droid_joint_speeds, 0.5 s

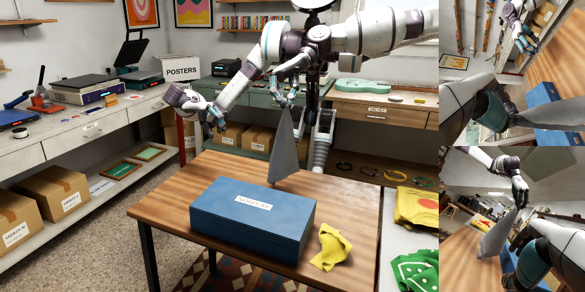R joints 42 33 4 103 100 -83 -54, 652 -246 1000, 15 55 -82, 22 79 57, 50, tips 21 22 153, 30 93 155, 6 93 154. L joints 138 45 -109 126 53 -51 15, 693 44 1166, 63 23 -74, -34 94 1, 0, tips 21 -48 154, 30 -63 155, 6 -62 155. Torso joints 475. Base. Camera 1655 294 1456, -80 -42 -42, -45 89 -2

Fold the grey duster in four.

[0.00, 0.00, 0.00, 0.00, 0.00, 0.00, 0.00, 0.57, 0.000, 0.000, 0.000, 0.000, 0.000, 0.000, 0.000, 0.000, 0.000, 0.00, 0.00, 0.00, 0.00, 0.00, 0.00, 0.00, 1.00, 0.000, 0.000, 0.000, 0.000, 0.000, 0.000, 0.000, 0.000, 0.000, 0.000, 0.000, 0.000, 0.000]
